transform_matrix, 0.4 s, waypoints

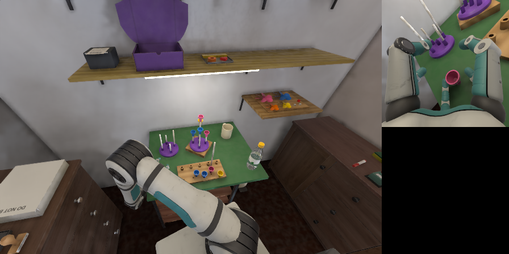R 581 114 877, 70 -67 -24, -23 11 -97, 95, tips 0 -55 147, 52 -17 147, 33 45 147, -33 45 147, -53 -17 147. Base. Camera 19 154 1669, 69 -32 -65, -42 -91 0
matrix: -0.671 -0.230 0.705 0.581 -0.737 0.109 -0.667 0.114 0.077 -0.967 -0.243 0.877; gripper: 0.095; thumb: 0.000 -0.055 0.147; index: 0.052 -0.017 0.147; middle: 0.033 0.045 0.147; ring: -0.033 0.045 0.147; little: -0.053 -0.017 0.147
base: 0.000 0.000 0.000

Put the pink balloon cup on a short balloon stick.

matrix: -0.670 -0.232 0.705 0.577 -0.738 0.109 -0.666 0.119 0.078 -0.967 -0.244 0.923; middle: 0.032 0.046 0.147; ring: -0.033 0.046 0.147
